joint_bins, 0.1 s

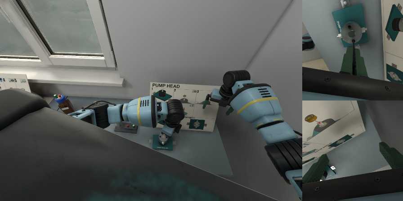R joints 68 8 -47 52 43 -97 29, 583 -147 205, 1 0 -100, 0 -100 0, 110. L joints 56 18 -72 94 51 -94 -32, 390 50 128, 1 0 -100, 99 -17 1, 4. Torso joints 519. Base. Head 22 48. Camera 83 29 721, 62 25 -74, 37 -93 0

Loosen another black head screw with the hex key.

128 128 128 128 128 128 128 255 125 127 134 127 124 125 169 0 128 128 128 128 128 128
